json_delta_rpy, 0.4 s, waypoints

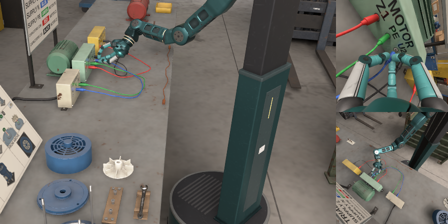R 649 253 61, 63 57 -53, 78 -47 42, 7, tips 0 -14 152, 6 4 149, -12 7 152. Base. Camera -839 1387 815, 58 -65 -49, -72 -69 5

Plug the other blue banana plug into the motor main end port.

{"arm": {"position": {"x": 4.2, "y": 3.8, "z": 0.5}, "grip": 0.00, "thumb": {"thumb_x": 0.0, "thumb_y": 4.5, "thumb_z": -1.8}, "index": {"index_x": -0.8, "index_y": -0.7, "index_z": -0.5}, "middle": {"middle_x": 4.8, "middle_y": -3.9, "middle_z": -2.8}}, "base": {"forward": 0.3, "left": 0.0, "turn_left": 0.0}}
